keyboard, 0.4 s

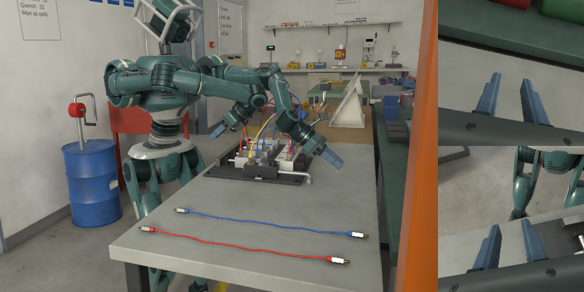R -23 303 1287, -69 67 28, 37 0 93, 28. L 368 371 1132, 73 62 -28, -36 0 -93, 28. Base. Camera 469, -1 26 97, 100 3 0

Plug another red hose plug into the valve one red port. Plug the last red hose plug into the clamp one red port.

B 20 -33 0.0
